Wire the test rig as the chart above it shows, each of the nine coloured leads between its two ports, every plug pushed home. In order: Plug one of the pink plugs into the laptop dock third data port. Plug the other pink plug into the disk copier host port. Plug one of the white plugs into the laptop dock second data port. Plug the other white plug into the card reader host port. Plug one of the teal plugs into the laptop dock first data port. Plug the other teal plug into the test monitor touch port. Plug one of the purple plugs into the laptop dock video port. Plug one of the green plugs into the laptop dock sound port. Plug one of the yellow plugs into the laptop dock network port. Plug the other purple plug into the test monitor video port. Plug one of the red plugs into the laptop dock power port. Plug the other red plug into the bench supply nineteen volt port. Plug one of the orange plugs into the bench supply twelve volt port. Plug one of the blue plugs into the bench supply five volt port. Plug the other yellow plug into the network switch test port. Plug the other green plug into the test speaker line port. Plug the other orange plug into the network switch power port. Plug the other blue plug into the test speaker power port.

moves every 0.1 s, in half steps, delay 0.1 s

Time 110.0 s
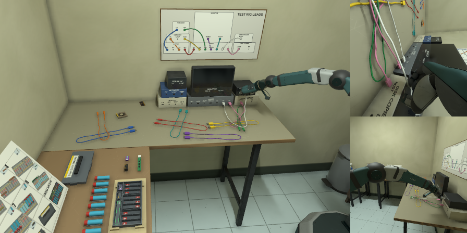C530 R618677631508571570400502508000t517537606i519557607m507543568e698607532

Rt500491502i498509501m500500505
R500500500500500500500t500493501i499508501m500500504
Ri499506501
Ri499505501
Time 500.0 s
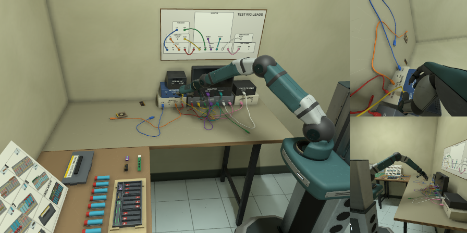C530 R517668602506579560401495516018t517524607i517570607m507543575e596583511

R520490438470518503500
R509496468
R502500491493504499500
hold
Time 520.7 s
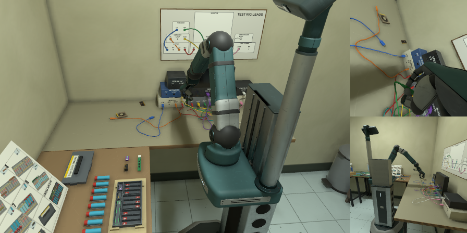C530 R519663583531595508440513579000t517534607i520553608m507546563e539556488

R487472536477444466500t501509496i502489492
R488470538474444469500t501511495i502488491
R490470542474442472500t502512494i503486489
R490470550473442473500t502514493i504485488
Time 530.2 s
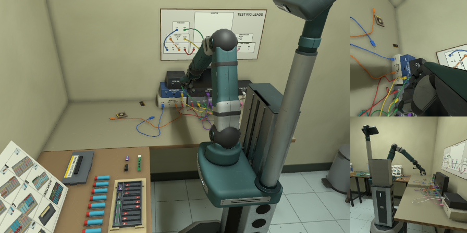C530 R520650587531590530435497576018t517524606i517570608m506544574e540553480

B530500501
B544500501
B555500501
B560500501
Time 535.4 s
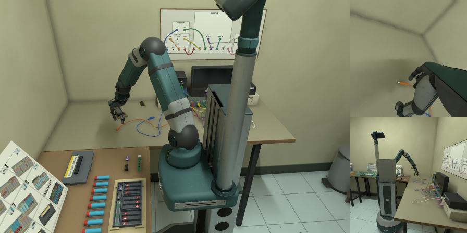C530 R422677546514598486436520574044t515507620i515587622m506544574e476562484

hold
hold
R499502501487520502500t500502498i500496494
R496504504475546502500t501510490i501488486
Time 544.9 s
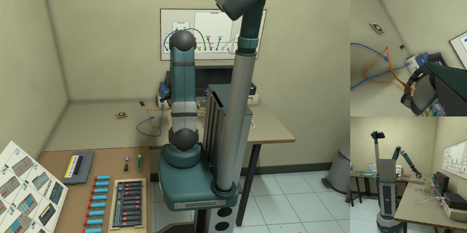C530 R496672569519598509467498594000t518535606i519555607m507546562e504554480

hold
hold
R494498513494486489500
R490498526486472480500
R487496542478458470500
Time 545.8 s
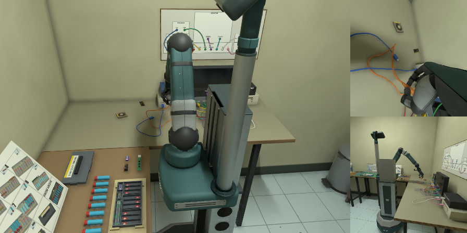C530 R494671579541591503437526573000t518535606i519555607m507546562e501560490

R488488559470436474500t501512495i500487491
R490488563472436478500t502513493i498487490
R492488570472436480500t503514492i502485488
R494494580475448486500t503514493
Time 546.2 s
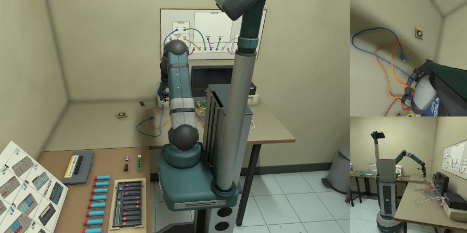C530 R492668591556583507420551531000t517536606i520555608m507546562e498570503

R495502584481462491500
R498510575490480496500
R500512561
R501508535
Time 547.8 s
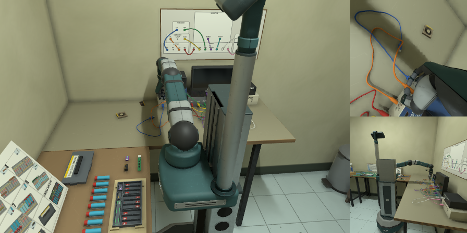C530 R488677616559580512420559499000t518535606i520555608m507546562e494607527

hold
hold
hold
hold
R497494500
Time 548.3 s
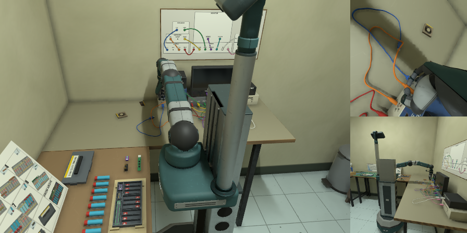C530 R488678617559580512420559499000t518535607i520555607m507546562e494608527

R496492502
R496494502
hold
hold
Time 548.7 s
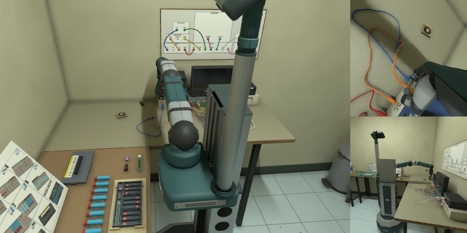C530 R487677617559580512420559499000t518535607i520555607m507546562e493609527

hold
R499498501
R499498504
R500498506
R500500506
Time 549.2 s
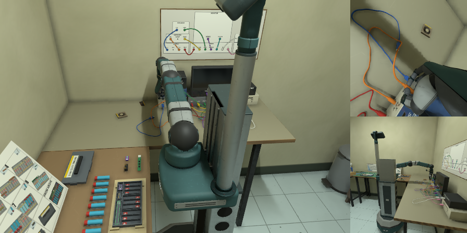C530 R487677617559580512420559499000t518535607i520555607m507546562e493610528

R500500506
R499500507
R499500507
Rt502508496i501492494
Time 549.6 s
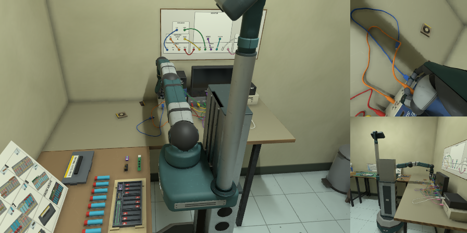C530 R487677618559580512420559499000t518535607i520555607m507546562e493614529

R499500504t502510495i501490493
Rt502512494i501489492
Rt501513493i501487491
R501498501500500500500t501514493i503486490
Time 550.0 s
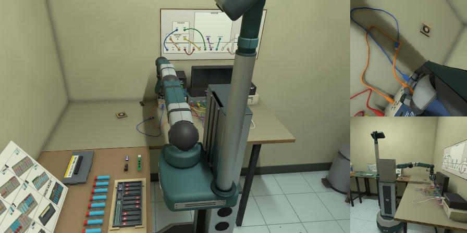C530 R487677619559580512420559499000t519536606i519555607m507546562e493616529

Rt501515492i504485489
hold
R501498501500496500500
R501496501503490500500
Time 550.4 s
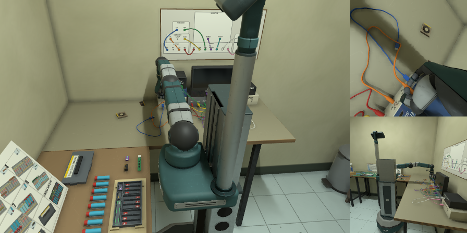C530 R487677619559580512420559498000t519536606i519555608m507546562e493617529

R503496500506484500500
R503494500508484499500
R500496503506488500500
R498496506503494500500
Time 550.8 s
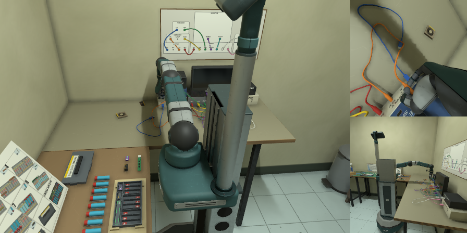C530 R487677619558579520420560492000t519536606i519556608m507546562e493609527

R498496509503498500500
R498496511
R498496514
R500498516
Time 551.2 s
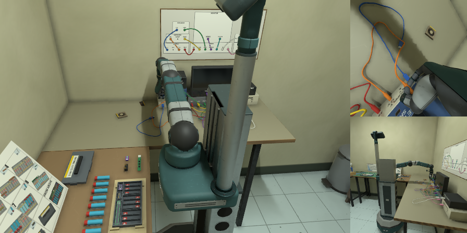C530 R487677620557579522421560491000t520536606i519556608m507546562e493609527

R499498513
Rt499516491i503485490
hold
hold
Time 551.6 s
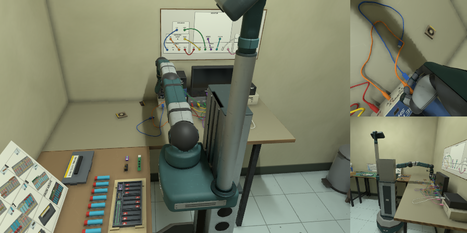C530 R487677621557579522421560491000t521536606i519556608m506545562e493613528

R502498504t499514492i503486491
R501498499t499510495i501490494
Rt500503498i501496498
Rt501499500i501501500
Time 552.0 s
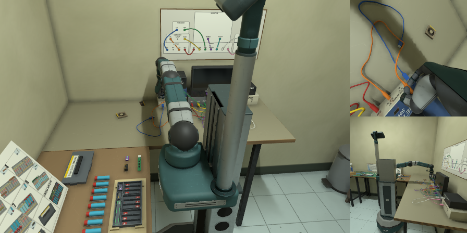C530 R487677621557579523421560491000t520537606i518556608m506546562e493610528

Rt501497500i501503500
Rt501495501i500505500
Rt498493500i498508499m500498504
Rt497493502m500496507
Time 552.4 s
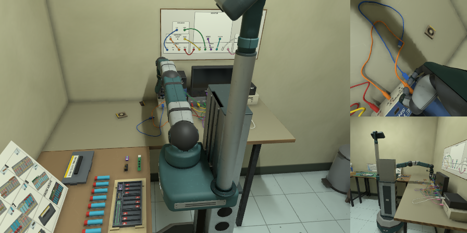C530 R487677621557579522421560492005t521533606i519560608m506546562e493610528

Rt497497500i499504500m500499508
R499498499t498500500i500501500m500500508
R490484491500500500500m500503510
R482470481501502501500t499495500i499505500m500502509
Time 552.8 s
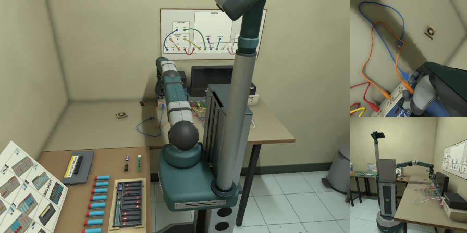C530 R487676621557579522421560492010t518529607i518565608m506543572e493610527

R489468467512516505500m500501504
R503476454519530509500m500500499
R514482445525542514500
R519484437531550519500
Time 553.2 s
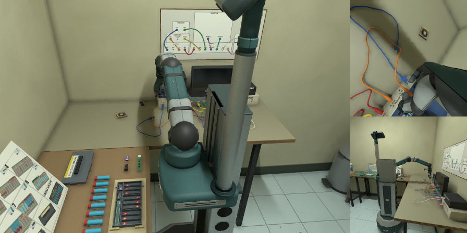C530 R486671614557579522418557508018t517524607i517570608m506544577e494592520

R523486429534556525500m500499498
R527486425533558529500
R528488426533558532500
R527488428535556536500
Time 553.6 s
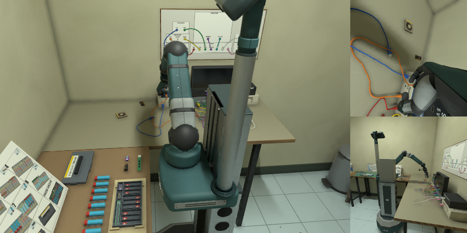C530 R491668599550584520422534552018t517524607i517570608m506543575e498570503

R525488429533552538500
R523490438526542534500
R518494455520532526500
R511498478511516515500
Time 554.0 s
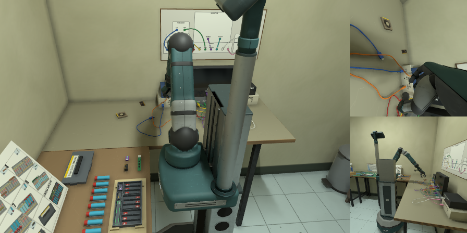C530 R495666586536590524441502580018t517524607i517570608m506543574e502558488

hold
hold
hold
R501500499
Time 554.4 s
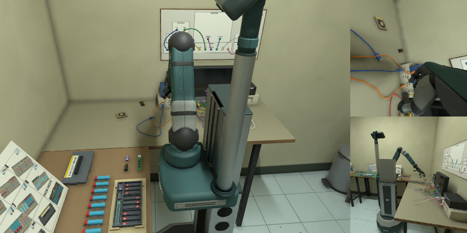C530 R496666585534591526444497583018t517524607i517570608m506543574e503557485

R494502495497502503500t499494500i499508500
R474508485491504508500t498487508i498517513
R449514473484508515500t498485513
R425520461477510520500
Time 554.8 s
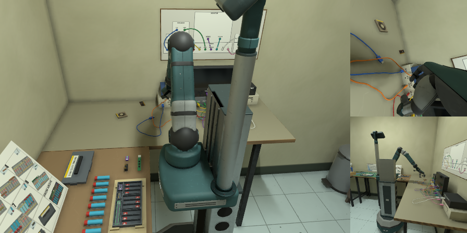C530 R492667582531593521446499584032t516516611i515582616m506543574e502557485

R412524452473514522500t498494506
R405526448469516520500t499499502
R403526449467516519500t499500501
R402528451468516515500t501499501
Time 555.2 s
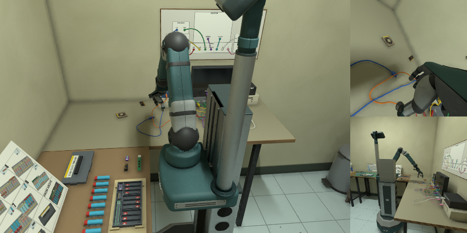C530 R475672572518598500455508589043t514508620i515587621m506543574e498557485

R411538453474514512500t501498500
R433554464482510508500
R455568476489504504500
R472574486
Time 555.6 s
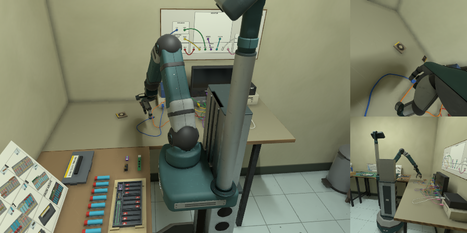C530 R459681563510598483461520590044t515506620i515587621m506543574e491560489

R483568493499498501500
R491552495
R491536495501498501500
R480520490501494501500
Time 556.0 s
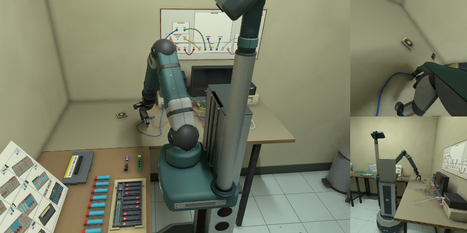C530 R456694562510598481461521589044t515506620i515587621m506543574e486566496

R465510485500490500500
R453504480500488500500
R448504478500488500500i501501501
R445502475500488500500
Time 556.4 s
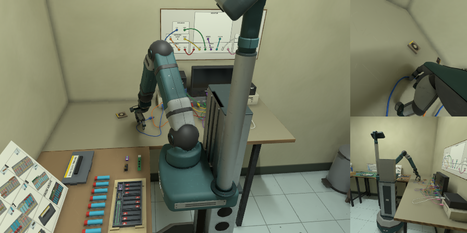C530 R449695559511598483455520587044t515506620i514586621m506543574e483568497

R443502471499486499500i502502501
R444504469499486499500i502502501
R444504469499486499500
R443504468499486499500i502502501
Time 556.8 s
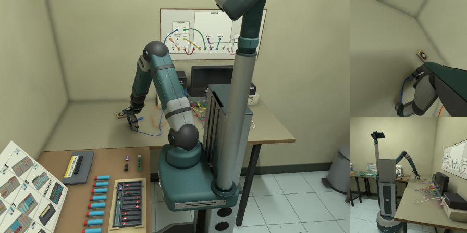C530 R439695554513598484447520582044t515506620i514587621m506543574e478568495

R446500468499488499500
R457490473499490499500
R471472482i502502500
R484440491500496500500i500500499
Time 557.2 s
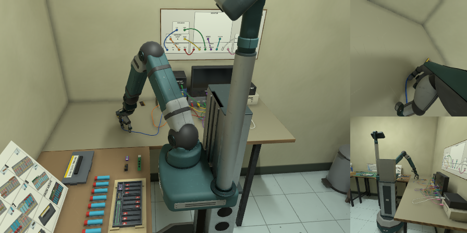C530 R430694549514598485441521578045t515506620i516588622m506543574e474568492

R493418496i499499499
R496416496
R496432496
R497462497
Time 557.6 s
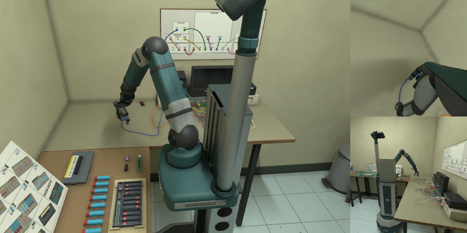C530 R428679548514598485440520577045t515506620i516588621m506543574e478562485

hold
R499500501
hold
B499500500
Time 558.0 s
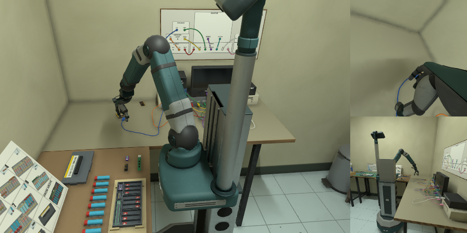C530 R428676548514598485440521577045t515506620i515588621m506543574e480560482

B492500500
B481500500
B468500499
B457500499
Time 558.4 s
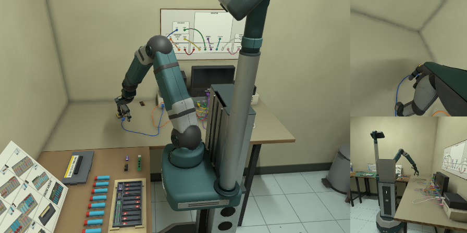C530 R432676549514598485440521577045t515506620i515588621m506543574e483560483

B447500499
B440500499
B434500499
B432500499
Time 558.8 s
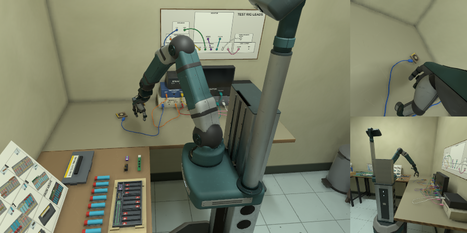C530 R455676551514598485440521577045t515506620i515588621m506543574e504560485

B431500499
B434500499
B438500499
B445500499
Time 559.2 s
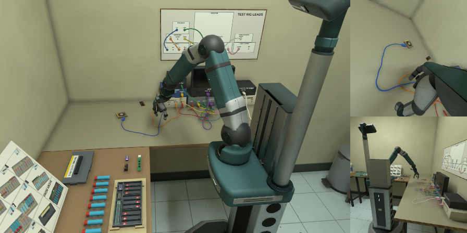C530 R483676554514598485440521577045t515506620i515588621m506543574e531560488

B454500500
B465500500
B477500500
B489500500
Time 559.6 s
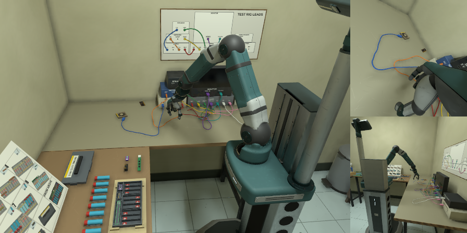C530 R501676556514598485440521577045t515506620i515588621m506543574e551560490

hold
hold
hold
hold
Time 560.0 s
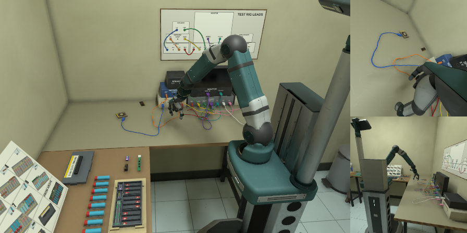C530 R502676556514598485440521577045t515506620i515588621m506543574e554560490

R478500507506488500500t500502498i500497495
R449500516513476501500t501510491i501488487
R418500523521462500500t501512486i501488487
R398500530527454500500t501510488i501490491
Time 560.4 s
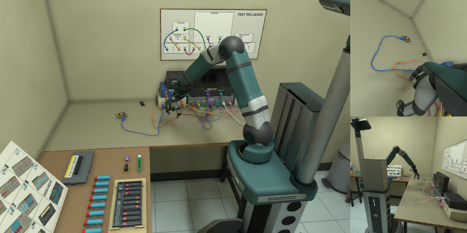C530 R495676559516598492432516571034t516512616i516579613m506543574e552561491

R386500533531450498500t501508493i501492497
R380500533533450499500i500495500
R380500533535452499500i500495501
R381500531537454501500i500497500
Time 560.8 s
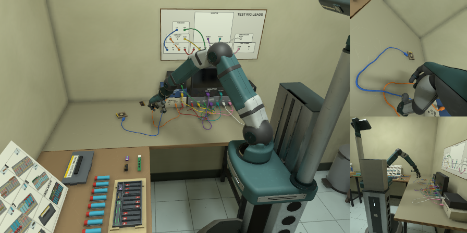C530 R472676567516597519411505546020t517522606i517570608m506543574e542568495

R381500531537456501500t500501500
R381502531538458499500t500503501
R382506534535464499500t500504500i500499500
R383514533530468500500t500501500i500498500
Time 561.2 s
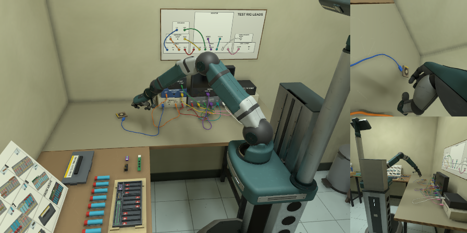C530 R448676575507588546402499518016t517524606i517567607m506543574e531579499

R387528531521476500500t500503499i501495499m500500498
R394538529514484502500t500500499i500499500m500501500
R415540524509490502500t500504499i500497499m500500498
R437532517t500500501i499503501m500500501
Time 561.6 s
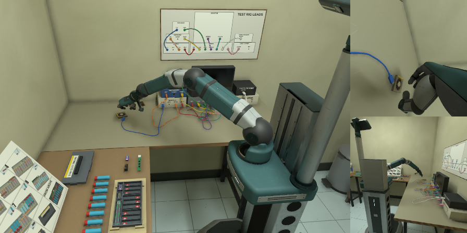C530 R426681583500581558400498503013t517527606i518565607m506544573e519598503

R466518508t500500501
R486506501
Ri500501500
hold
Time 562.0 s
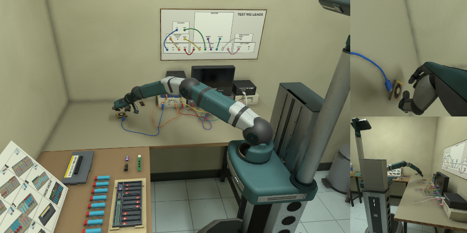C530 R420684584499581559400498501013t517527606i517567608m506543574e515610505

R500504500500500500500
R499520499
R500542497
R500558494
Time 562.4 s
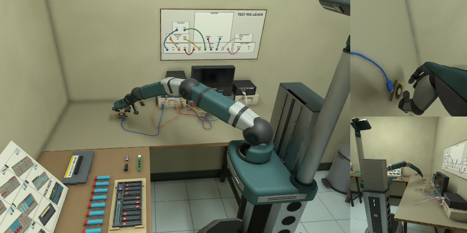C530 R420687584499581559400497501013t517527606i517567608m506543574e515611505

R500564494
R500554497
R500538497
R500518500
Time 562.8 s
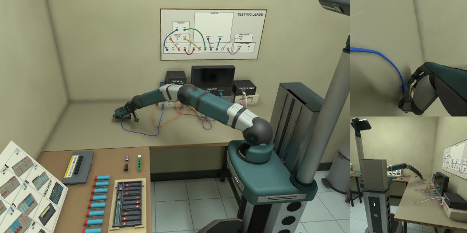C530 R420699583499581559400498501013t517527606i517567608m506543574e513618506

hold
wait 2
Rt501505500i501495500
hold
Ri501495500
